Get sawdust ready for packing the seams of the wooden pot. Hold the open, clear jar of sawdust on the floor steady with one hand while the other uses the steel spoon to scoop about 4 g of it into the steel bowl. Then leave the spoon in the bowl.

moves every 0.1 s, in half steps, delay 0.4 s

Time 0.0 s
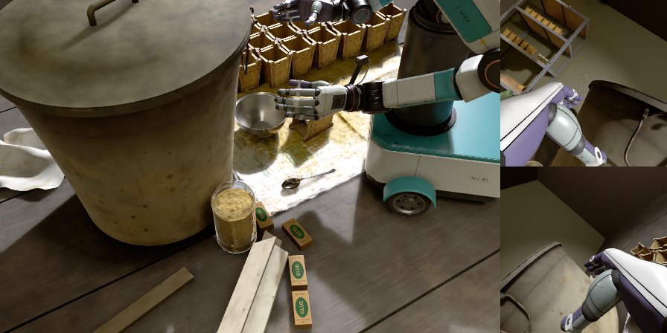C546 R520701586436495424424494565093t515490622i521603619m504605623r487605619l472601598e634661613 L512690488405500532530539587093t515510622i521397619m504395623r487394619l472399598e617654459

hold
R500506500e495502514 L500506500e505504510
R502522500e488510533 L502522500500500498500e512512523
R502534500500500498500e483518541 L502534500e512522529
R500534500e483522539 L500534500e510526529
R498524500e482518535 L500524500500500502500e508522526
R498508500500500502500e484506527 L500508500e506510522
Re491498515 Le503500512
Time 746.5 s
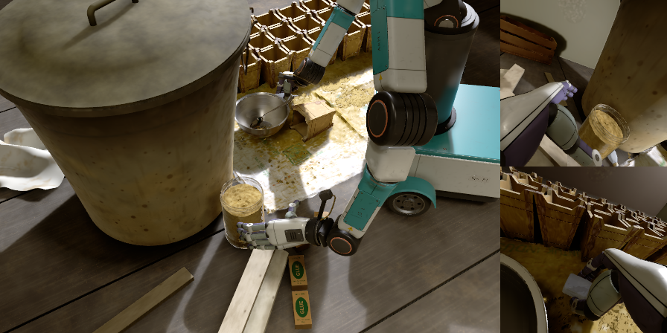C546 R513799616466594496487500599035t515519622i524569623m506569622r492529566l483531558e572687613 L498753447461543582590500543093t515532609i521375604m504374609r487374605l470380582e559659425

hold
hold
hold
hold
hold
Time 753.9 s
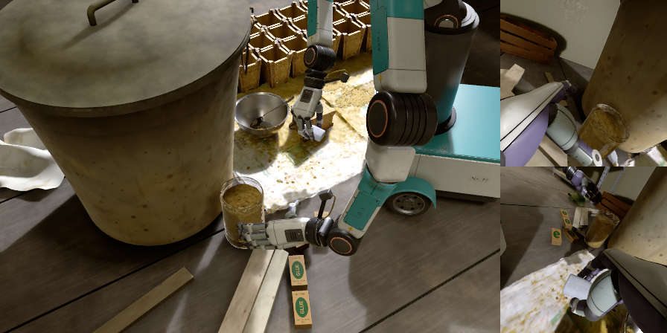C546 R534774540518598487442500419034t515519622i524568623m507569623r492529566l483531558e544673627 L498753447461543582590500543093t515532609i521375604m504374609r487374605l470380582e559659424

R491540491498486498500
R498538496
R500534498500498500500
R500530500
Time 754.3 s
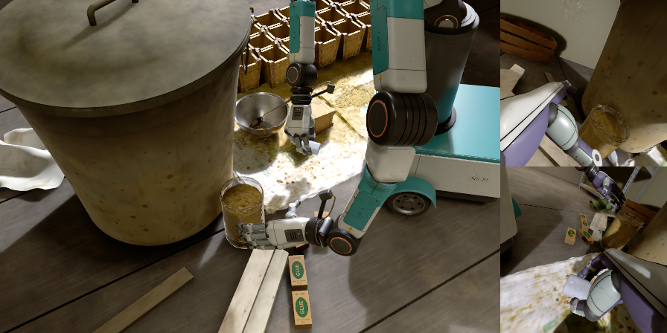C546 R531785535526596490464500407034t515519622i524568623m507569623r492529566l483531558e533674610 L498753447461543582590500543093t515532609i521375604m504374609r487374605l470380582e559659424

R500526498
R502520500
R502514500
R500508500
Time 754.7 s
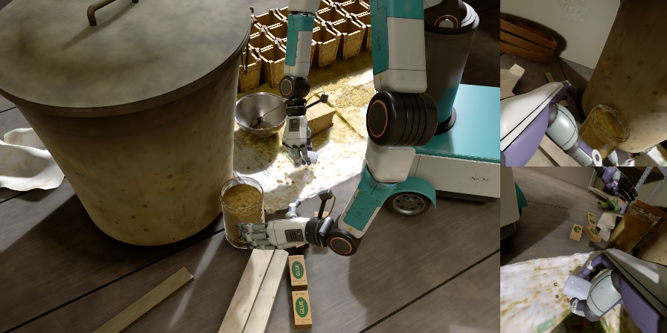C546 R530793534528596491470500405034t515519622i524568623m507569623r492529566l483531558e535678598 L498753447461543582590500543093t515532609i521375604m504374609r487374605l470380582e559659424

hold
hold
hold
hold
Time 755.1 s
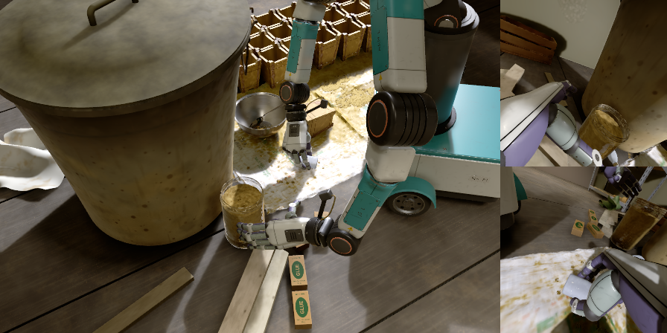C546 R530798534528596491470500405034t515519622i524568623m507569623r492529566l483531558e540681592 L498753447461543582590500543093t515532609i521375604m504374609r487374605l470380582e559659424

hold
hold
hold
hold
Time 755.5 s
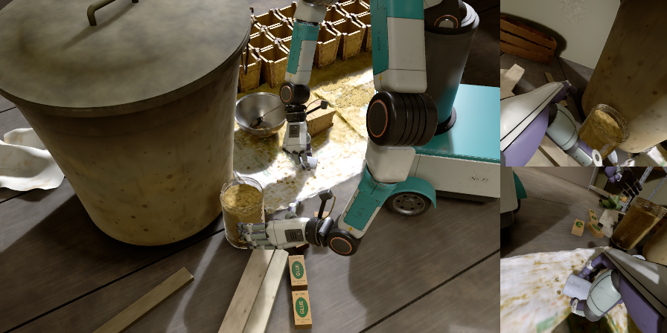C546 R530799534528596491470500405034t515519622i524568623m507569623r492529566l483531558e540681592 L498753447461543582590500543093t515532609i521375604m504374609r487374605l470380582e559659424

hold
hold
hold
hold
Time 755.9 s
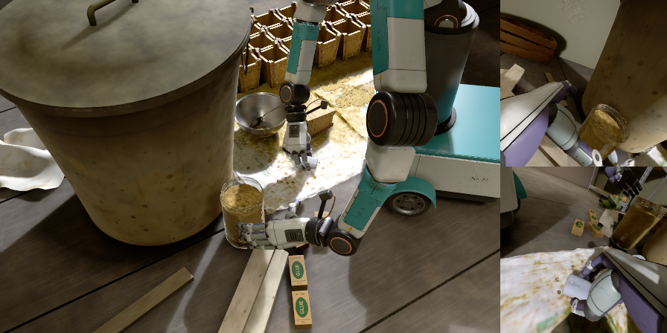C546 R530799534528596491470500405034t515519622i524568623m507569623r492529566l483531558e540681592 L498753447461543582590500543093t515532609i521375604m504374609r487374605l470380582e559659424

hold
hold
hold
hold
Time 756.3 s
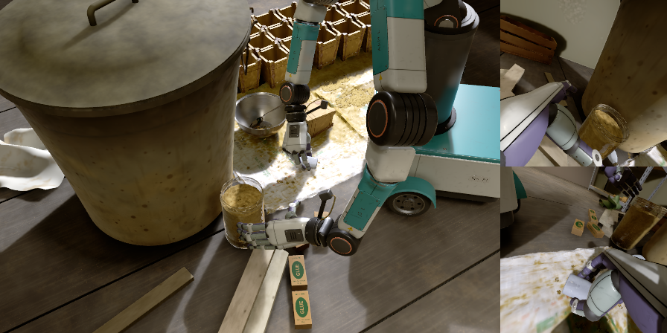C546 R530799534528596491470500405034t515519622i524568623m507569623r492529566l483531558e540681592 L498753447461543582590500543093t515532609i521375604m504374609r487374605l470380582e559659424

hold
hold
hold
Rt502510498
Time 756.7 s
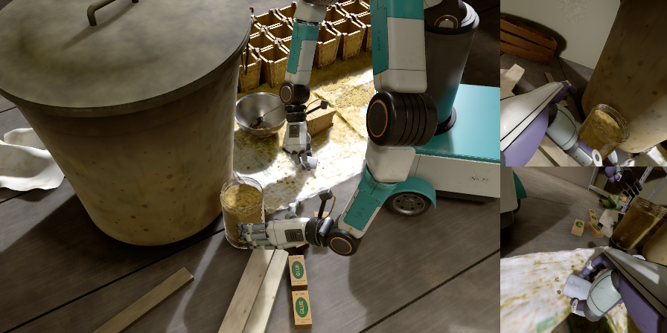C546 R530799534528596491470500405034t515519622i524568623m507569623r492529566l483531558e540681592 L498753447461543582590500543093t515532609i521375604m504374609r487374605l470380582e559659424

hold
hold
hold
hold
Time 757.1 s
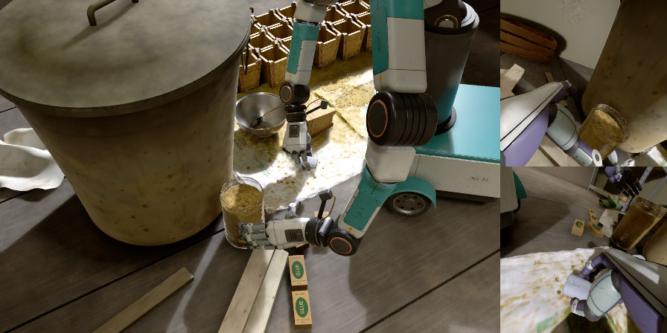C546 R530799534528596491470500405034t515519622i524568623m507569623r492529566l483531558e540681592 L498753447461543582590500543093t515532609i521375604m504374609r487374605l470380582e559659424

hold
hold
hold
hold
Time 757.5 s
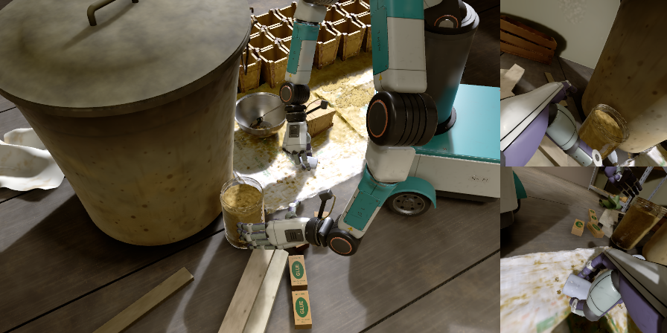C546 R530799534528596491470500405034t515519622i524568623m507569623r492529566l483531558e540681592 L498753447461543582590500543093t515532609i521375604m504374609r487374605l470380582e559659424

hold
hold
Rt500510498i500494499
hold
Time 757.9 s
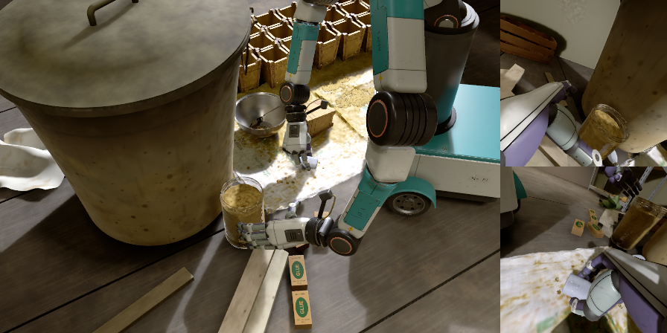C546 R530799534528596491470500405034t515519622i524568623m507569623r492529566l483531558e540681592 L498753447461543582590500543093t515532609i521375604m504374609r487374605l470380582e559659424

hold
hold
hold
hold
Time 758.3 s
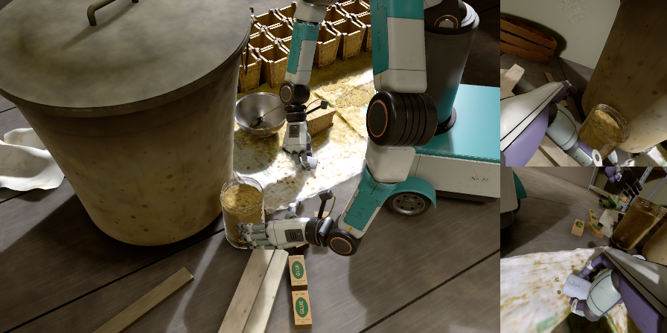C546 R530799534528596491470500405034t515519622i524568623m507569623r492529566l483531558e540681592 L498753447461543582590500543093t515532609i521375604m504374609r487374605l470380582e559659424

hold
hold
hold
hold
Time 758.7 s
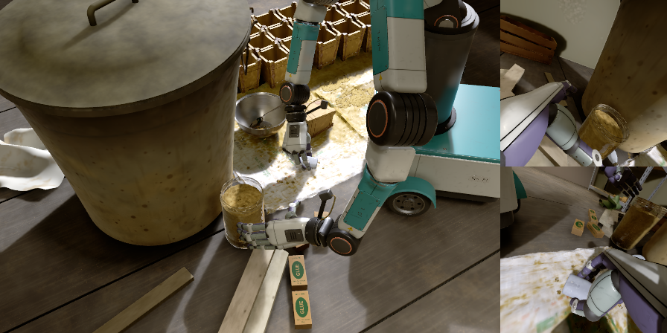C546 R530799534528596491470500405034t515519622i524568623m507569623r492529566l483531558e540681592 L498753447461543582590500543093t515532609i521375604m504374609r487374605l470380582e559659424

hold
hold
hold
hold
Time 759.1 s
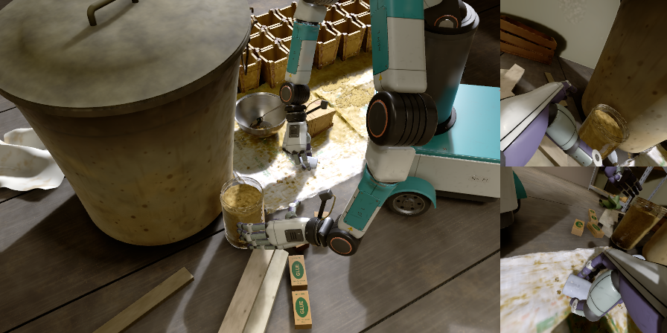C546 R530799534528596491470500405034t515519622i524568623m507569623r492529566l483531558e540681592 L498753447461543582590500543093t515532609i521375604m504374609r487374605l470380582e559659424

hold
hold
hold
hold
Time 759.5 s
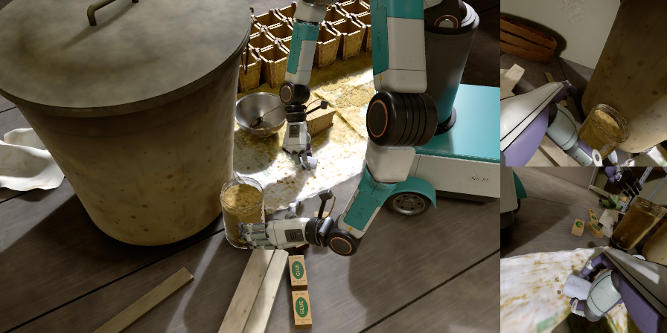C546 R530799534528596491470500405034t515519622i524568623m507569623r492529566l483531558e540681592 L498753447461543582590500543093t515532609i521375604m504374609r487374605l470380582e559659424

hold
hold
hold
hold
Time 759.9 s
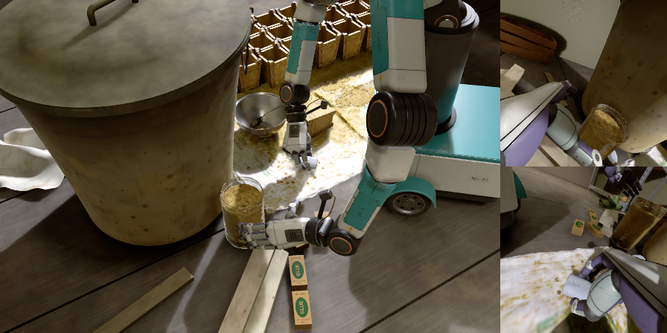C546 R530799534528596491470500405034t515519622i524568623m507569623r492529566l483531558e540681592 L498753447461543582590500543093t515532609i521375604m504374609r487374605l470380582e559659424

Rt501505499i499497499m500498499r500500499
R500500500t499500500i500499500m500501500r500500501l501500500
Rt500499500i500501500r499500500l499500500
R500500500i500501500m500501500r500500499l499500500
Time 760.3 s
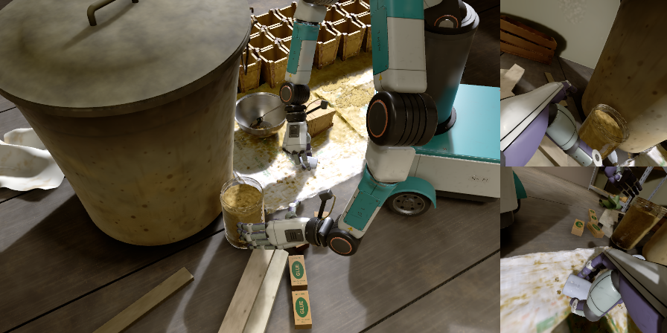C546 R530799534528596491470500405034t515519622i524568623m507569623r492529566l483531558e540681592 L498753447461543582590500543093t515532609i521375604m504374609r487374605l470380582e559659424

Rt500499500i500501500m500501500r500500499l501500500
Ri500502500m500501500l501500500
Rt500496500i500505500m500505500r500500501l501500501
Rt501493500i500511500m500510500r500500503l500501504
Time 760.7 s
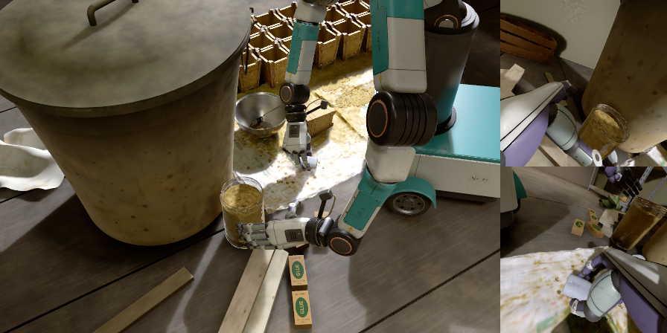C546 R530799534528596491470500405037t514517622i524569623m507570623r492529567l483531558e540681591 L498753447461543582590500543093t515532609i521375604m504374609r487374605l470380582e559659424

Rt501493500i500512500m500511500l500500508
Rt500496500r500500503l500500505
Rt500500499r500501503l500500506
Rt500502500i499501500r499501503l500500505
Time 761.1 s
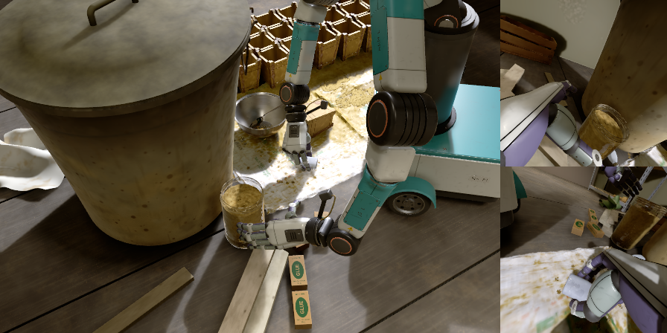C546 R530799534528596491470500405041t514516622i524571623m507572623r492529566l483531558e540682591 L498753447461543582590500543093t515532609i521375604m504374609r487374605l470380582e559659424

Rt500502500r499501503
Rr499501503l500501502
Rr500501503l501501502
Rr500501503l501501502
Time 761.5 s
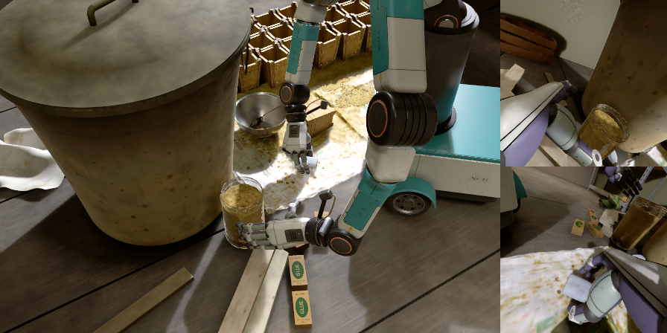C546 R530799534528596491470500405058t515510622i524583623m507582623r492529571l482531564e540682591 L498753447461543582590500543093t515532609i521375604m504374609r487374605l470380582e559659424

Rl500501502
Rl500501502
hold
hold
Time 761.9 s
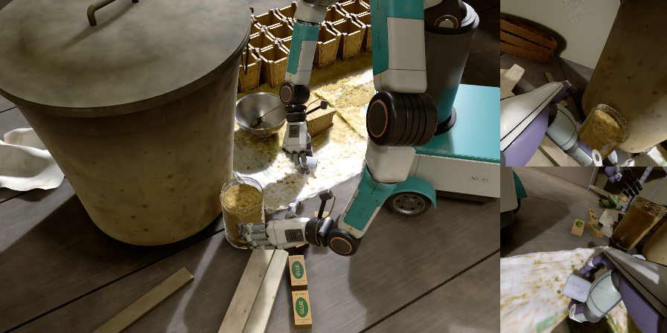C546 R530799534528596491470500405056t515512622i523583623m507583623r491531576l482531568e540682591 L498753447461543582590500543093t515532609i521375604m504374609r487374605l470380582e559659424

hold
hold
hold
hold
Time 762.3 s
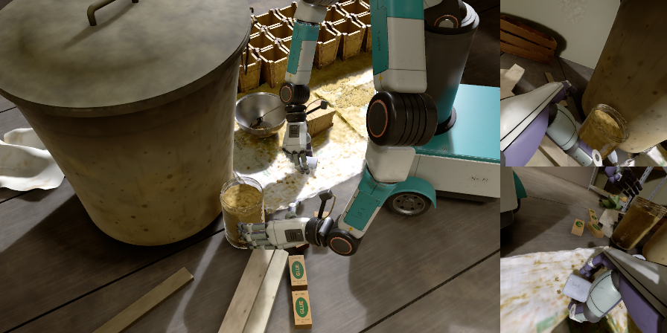C546 R530799534528596491470500405056t515512622i523583623m507583623r491532578l482532570e540682591 L498753447461543582590500543093t515532609i521375604m504374609r487374605l470380582e559659424

hold
Lt517489506i501497499m500498500
Lt547463508i503492495m500495499r500497498l499500500
Lt563431495i504490493m500484494r498494496l497500500
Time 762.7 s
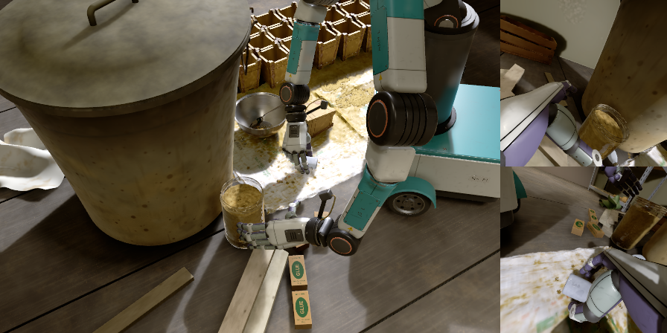C546 R530799534528596491470500405056t515512622i523583623m507583623r491532578l482532570e540682591 L498753447461543582590500543093t515532609i521375604m504374609r487374605l470380582e559659424

Lt547407473i504489491m500480490r497491493l494500500
Lt503405460i503494494m500486492r496490492l492499498
Lt478434469i501496497r497493494
Lt476466483i501498498m500498498r498496496
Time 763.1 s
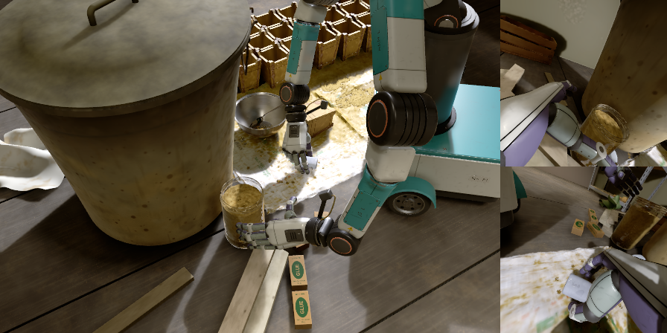C546 R530799534528596491470500405056t515512622i523583623m507583623r491532578l482532570e540682591 L498753447461543582590500543093t536520616i522372602m504371608r487373605l469380582e559659424

Lt487491497i501502503m500505506
Lt491505510i502509509m500538523r501520516l500506506
Lt486514517i502519517m501591514r504571522l505539522
Lt478518516i502522517m501605475r508603489l514575510
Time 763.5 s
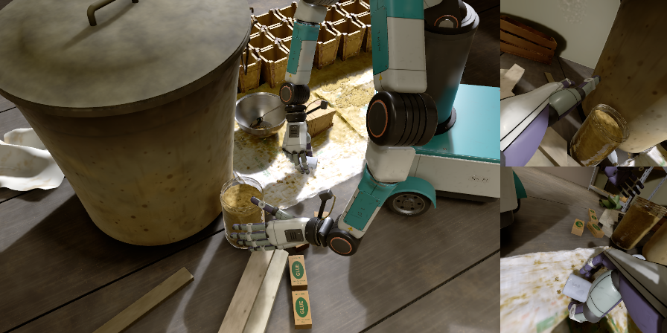C546 R530799534528596491470500405056t515512622i523583623m507583623r491532578l482532570e540682591 L498753447461543582590500543038t574410580i526362594m504353599r483361596l461379581e559659424

Lt479514508i501516510m501574458r508586459l518579480
Li500511506m500529465l508553464
Lt494503501l509519472
Lt498503501m500503491r500502491
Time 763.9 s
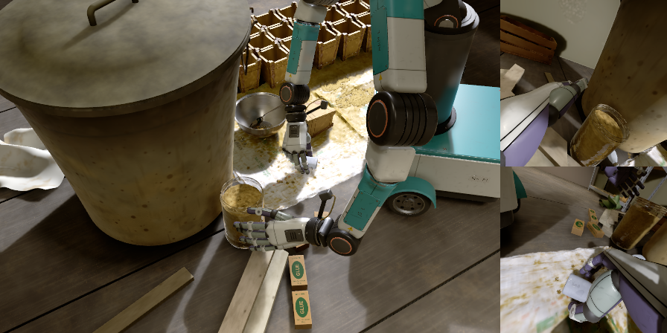C546 R530799534528596491470500405056t515512622i523583623m507583623r491532578l482532570e540682591 L498753447461543582590500543017t558404582i528367600m504376617r483373606l461383585e559659424

R500496500 L502498500498500502500m500502493r500501494l503500495
R500482500 L502496500492502503500i500501500r500501497l501500498
R500466500 L504496502486506505500t500501500r500500497l501500499
R500454500 L506494504479508510500t499500500
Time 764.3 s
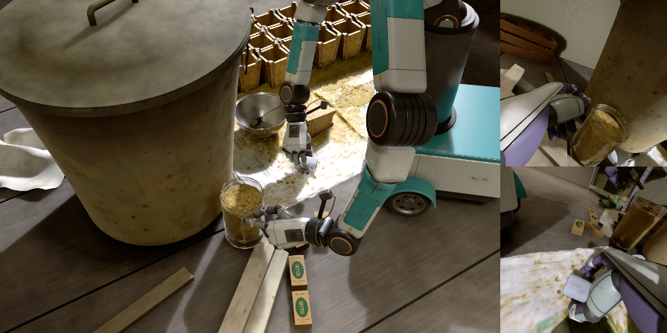C546 R530799534528596491470500405056t515512622i523583623m507583623r491532578l482532570e540682591 L498753447461543582590500543000t535420594i529387615m505469582r491472576l478470572e559659424

R502448504500504500500 L508492505473510512500
R505442512502514504500 L508490505469510512500l501500500
R509438517504524506500 L508490505467510512500
R512438521505530508500 L509490507467512512500
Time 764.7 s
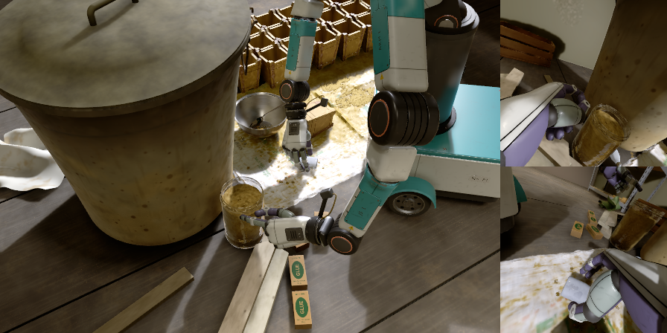C546 R530796534528596491470500405056t515512622i523583623m507583623r491532578l482532570e537679597 L499753447461545580591503542000t534422595i529390616m505471575r492474570l481471565e560658424

R510440521505532510500e542490581 L509490507469512512500
R512440523505532510500 L510490505469512514500e505484490
R512442523505534510500 L510492505467512514500
R510448531505534512500 L509492507467510512500
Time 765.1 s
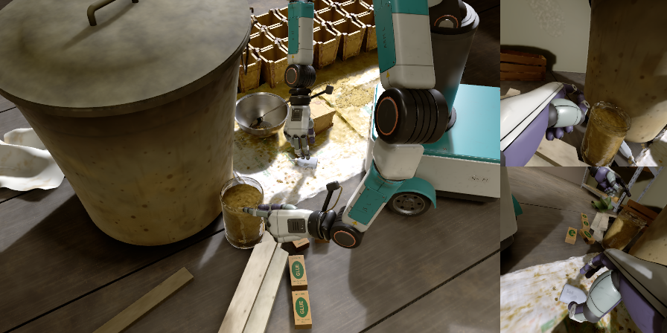C546 R531785536525596491463501407056t515512622i523583623m507583623r491532578l482532570e533673613 L500752448462558572592519533000t533422595i529390616m505471575r492474569l481472564e563654421

R511452539503532514500 L509492507469510512500
R510460549499530516500 L511492507469512512500
R510468557497530518500e590490548 L511492507467512514500
R511474563497530520500 L509492507467512514500
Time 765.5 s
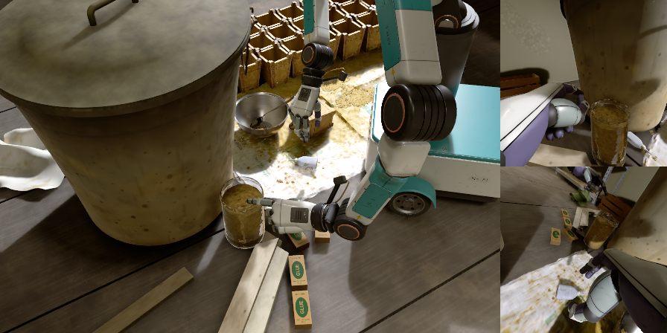C546 R533770542514598490438501421056t515512622i523583623m507583623r491532578l482532570e544671630 L503750449461572557592537516000t533422595i529390616m505471575r492474569l481472564e564650419

R509476566497528520500 L511492507469512512500
R509476568497528520500 L511492507469510512500
R509476566497530520500e566480525 L511494507467510512500
R511478565497530520500e552478520 L511494507467512512500
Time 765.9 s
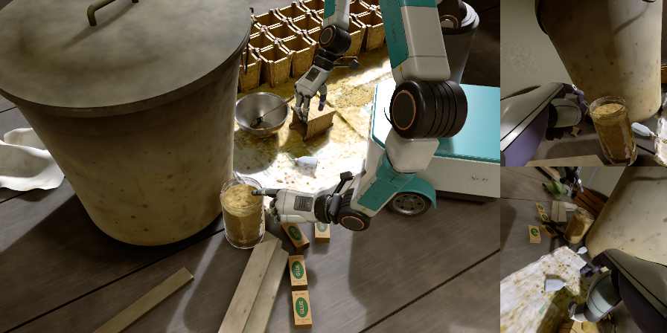C546 R534760552500599488422493438056t515512622i523583623m507583623r491532578l482532570e563670642 L505749450458581541588547498000t533422595i529390616m505471575r492474569l481472564e568647417

R509478566499528520500 L511494509469512512500
R509476566499528520500 L512500523469508510500e525506508
R507476564497530520500 L511506541468502506500e537516517
R507476564497530520500 L510514561474494496500e557530534
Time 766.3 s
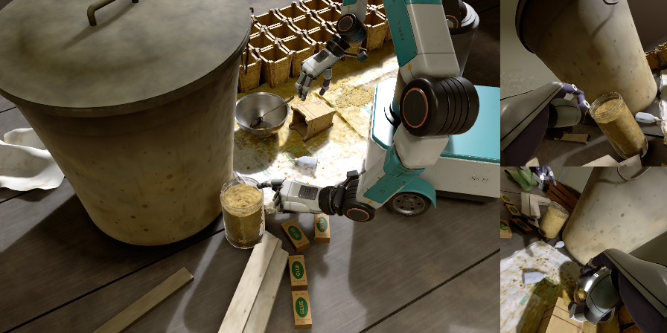C546 R535755567482598489412479457056t515512622i523583623m507583623r491532578l482532570e580665649 L507748451453585524582552478000t533422595i529390616m505471575r492474569l481472564e572646417

R507476566497530520500 L508522578481484487500e574546555
R509478566499528520500 L508528586489480485500
R507478564499528520500 L506528586491480485500
R504478560499528518500 L504528584491480485500e572566613
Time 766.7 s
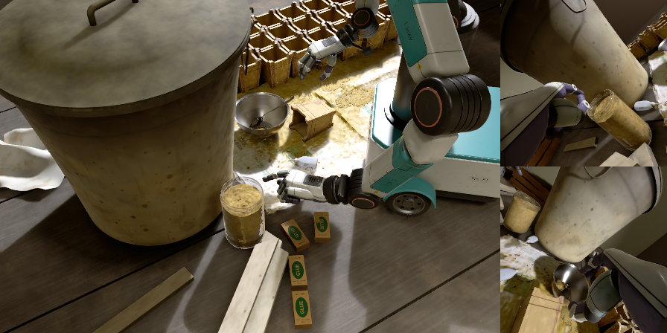C546 R536749582466594493409465478056t515512622i523583623m507583623r491532578l482532570e589661653 L509748456448585506577550461000t533422595i529390616m505471575r492474569l481472564e578647419

R506482550499524516500 L502532582493480484500e546560609
R505486536499516512500 L495540573493482486500
R502492524501510508500 L488548561491484487500
R501496512500506504500 L481554545491486491500
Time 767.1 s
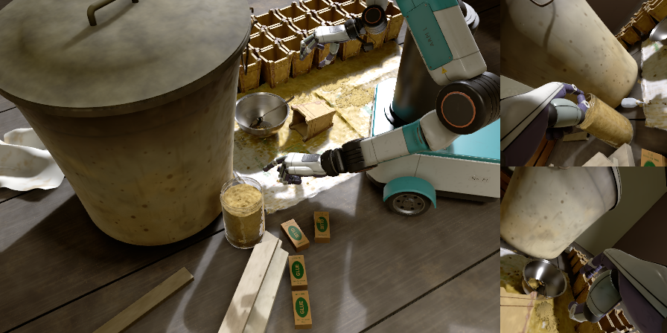C546 R537744596451587500413451498056t515512622i523583623m507583623r491532578l482532570e594657654 L511754473458590491587537468000t533422595i529390616m505471575r492474569l481472564e595659436

L478556536493490492500
L474558524494492494500
L471558518494494496500e448538536
L471556516494494496500e438534525
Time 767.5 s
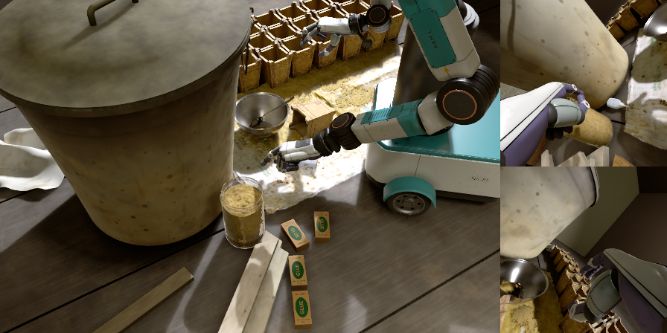C546 R537740605443582507418443510056t515512622i523583623m507583623r491532578l482532570e597656655 L510763489470593480594526479000t533422595i529390616m505471575r492474569l481472564e600672457

L471556516494494496500e431530523
L471556516496494498500e430528527
L473554514496494498500e436524537
L479542512496494496500e451518538
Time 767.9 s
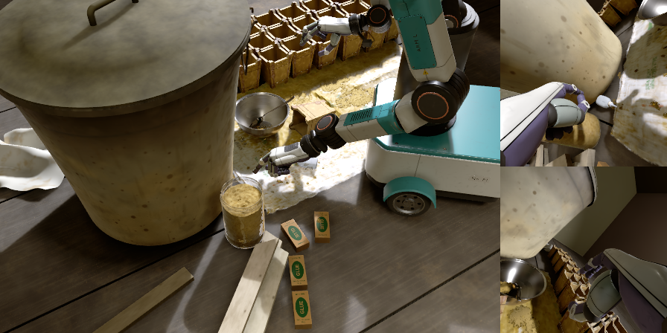C546 R538740605443582507419443511056t515512622i523583623m507583623r491532578l482532570e597656655 L504776495475593474596521484000t533422595i529390616m505471575r492474569l481472564e590681468

L487528509
L494514504
L498504502
hold
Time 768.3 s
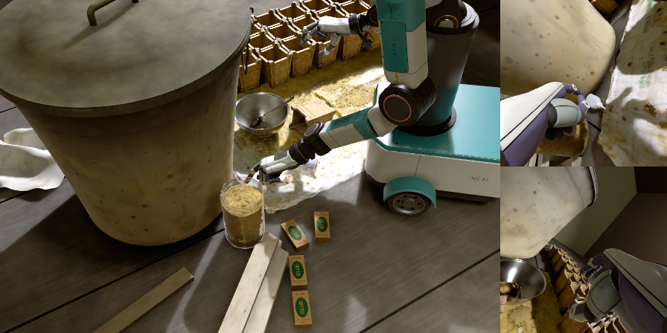C546 R537740605443582507419443511056t515512622i523583623m507583623r491532578l482532570e597656655 L498788498478592469597519488000t533422595i529390616m505471575r492474569l481472564e575688475

hold
hold
hold
hold
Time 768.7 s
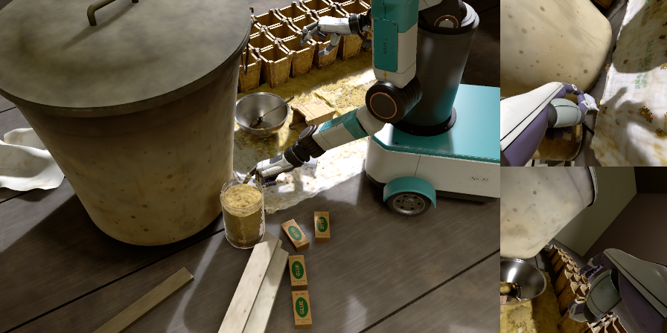C546 R537740605443582507419443511056t515512622i523583623m507583623r491532578l482532570e597656655 L496792499479592467598518489000t533422595i529390616m505471575r492474569l481472564e571689478

hold
L500500500498500500500
hold
L494506502
